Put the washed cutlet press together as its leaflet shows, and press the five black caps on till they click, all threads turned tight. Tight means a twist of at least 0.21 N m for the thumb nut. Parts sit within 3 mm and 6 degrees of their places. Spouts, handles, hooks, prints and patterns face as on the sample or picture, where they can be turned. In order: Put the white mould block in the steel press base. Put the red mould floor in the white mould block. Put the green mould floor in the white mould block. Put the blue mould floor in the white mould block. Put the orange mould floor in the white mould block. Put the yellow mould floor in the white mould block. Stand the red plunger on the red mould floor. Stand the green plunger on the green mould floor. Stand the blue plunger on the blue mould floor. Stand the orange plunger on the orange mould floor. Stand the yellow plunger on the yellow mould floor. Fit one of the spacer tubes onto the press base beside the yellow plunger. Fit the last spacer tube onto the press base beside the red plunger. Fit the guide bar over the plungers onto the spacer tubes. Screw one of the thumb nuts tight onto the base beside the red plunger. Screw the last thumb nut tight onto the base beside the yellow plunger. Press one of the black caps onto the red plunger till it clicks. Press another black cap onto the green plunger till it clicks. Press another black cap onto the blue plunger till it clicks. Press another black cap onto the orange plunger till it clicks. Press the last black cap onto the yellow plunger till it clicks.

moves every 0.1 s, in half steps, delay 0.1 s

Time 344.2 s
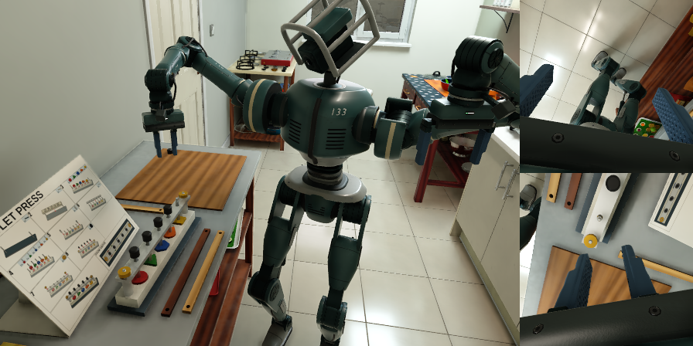C528 R442616496501600495413498450034e441555574 L603583424501600500400501493110e661562456

R595500496504460500500e497490476
R580500502504464500500e496494478
R565502505504470502500e497496480
R548504508504478502500e499498486
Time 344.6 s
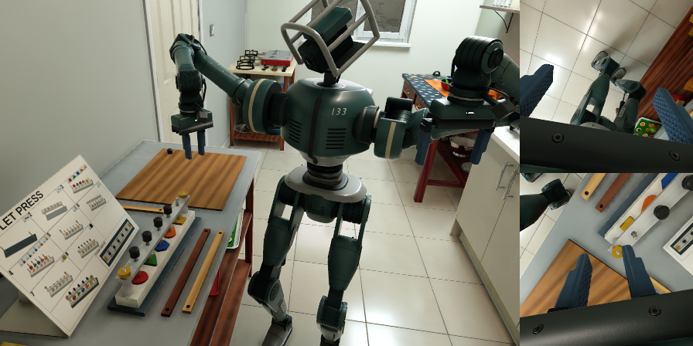C528 R460617496500600499430499428034e441553569 L603583424501600500400501493110e661562456

R533502506503486499500e498498490
R517502502501492498500e498500495
R506502501e498502499
hold
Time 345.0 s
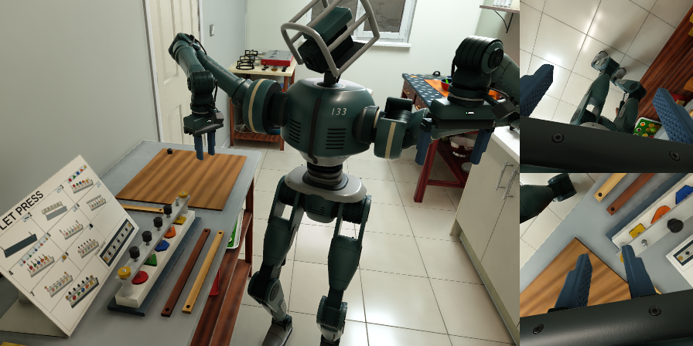C528 R465617497500600500436500424034e440552568 L603583424501600500400501493110e661562456

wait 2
R498498499
R491496500499504502500
R480494499497508501500
R468492496496512503500e503502515
